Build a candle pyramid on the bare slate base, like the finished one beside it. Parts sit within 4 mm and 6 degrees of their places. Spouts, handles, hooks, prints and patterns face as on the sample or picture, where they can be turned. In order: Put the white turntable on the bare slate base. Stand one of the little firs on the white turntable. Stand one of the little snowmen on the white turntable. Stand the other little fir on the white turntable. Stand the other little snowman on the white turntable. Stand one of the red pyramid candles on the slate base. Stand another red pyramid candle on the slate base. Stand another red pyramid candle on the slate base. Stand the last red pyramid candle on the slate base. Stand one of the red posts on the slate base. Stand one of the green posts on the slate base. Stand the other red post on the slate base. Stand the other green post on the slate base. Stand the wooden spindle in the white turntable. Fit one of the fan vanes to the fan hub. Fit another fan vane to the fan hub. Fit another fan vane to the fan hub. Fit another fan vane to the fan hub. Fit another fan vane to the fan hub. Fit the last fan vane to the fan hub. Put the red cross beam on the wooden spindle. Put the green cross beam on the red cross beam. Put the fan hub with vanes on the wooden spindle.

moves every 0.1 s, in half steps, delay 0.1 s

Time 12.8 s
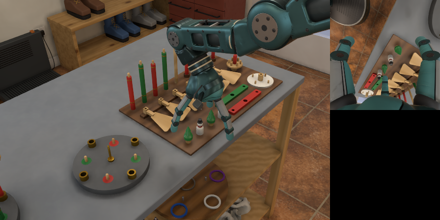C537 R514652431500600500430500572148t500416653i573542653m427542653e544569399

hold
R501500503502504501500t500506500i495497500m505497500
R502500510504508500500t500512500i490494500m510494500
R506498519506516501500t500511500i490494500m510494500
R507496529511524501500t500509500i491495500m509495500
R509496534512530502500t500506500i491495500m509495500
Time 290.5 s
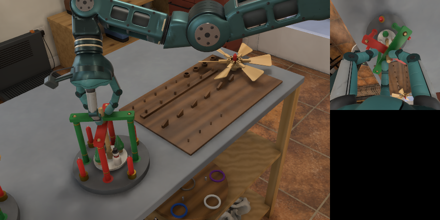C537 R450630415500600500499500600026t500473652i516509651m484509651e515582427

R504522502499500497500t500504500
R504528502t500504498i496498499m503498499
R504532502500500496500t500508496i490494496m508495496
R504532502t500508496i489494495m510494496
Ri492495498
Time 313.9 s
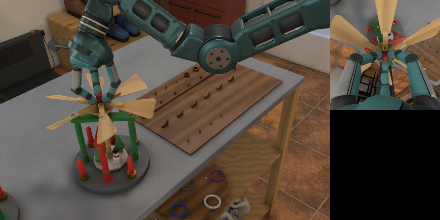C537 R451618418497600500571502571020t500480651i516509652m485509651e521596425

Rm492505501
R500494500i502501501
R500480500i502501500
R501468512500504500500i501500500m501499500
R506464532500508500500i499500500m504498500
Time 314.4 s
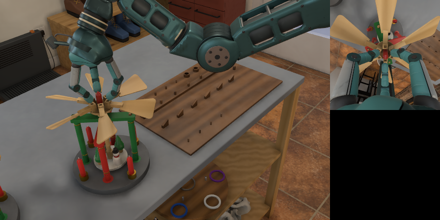C537 R451617418497600500571502571034t500477652i521512653m476514652e520595425

R510470557500512500500
R513478582498516499500
R515486596499518497500
R515492601499520497500
R516496599501520498500
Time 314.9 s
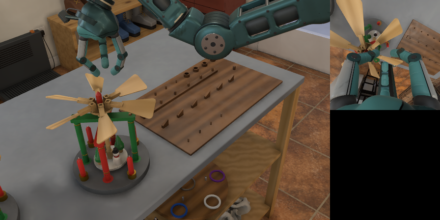C537 R453610434498600500579502562031t500476652i520512653m479512652e520592435

R516496599501520498500
R516498594501520498500
R516500590500518500500
R513506575500514500500
R508512549501510498500
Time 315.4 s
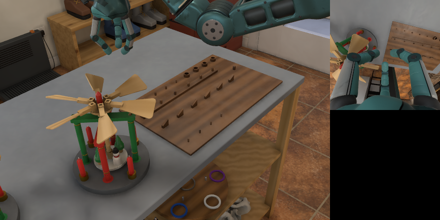C537 R458609462499600500589501545030t500476652i520512653m479512652e523590448

R503512524
R501508507500502500500
R500502500
hold
hold
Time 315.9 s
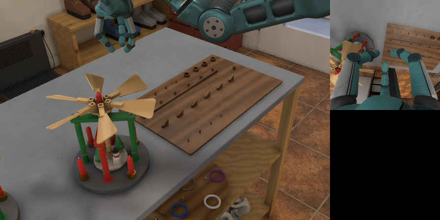C537 R459611467500600500591500542030t500476652i520512653m479512652e525590452

hold
hold
hold
R500500500
hold
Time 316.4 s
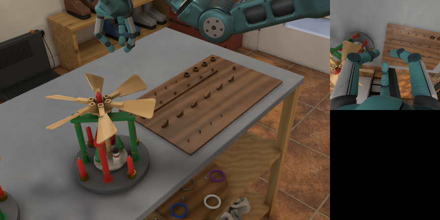C537 R459611467500600500591500542030t500476652i520512653m479512652e525590452

hold
hold
hold
hold
hold
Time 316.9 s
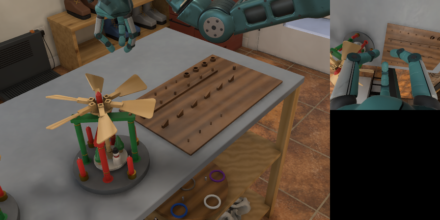C537 R459611467500600500591500542030t500476652i520512653m479512652e525590452

done
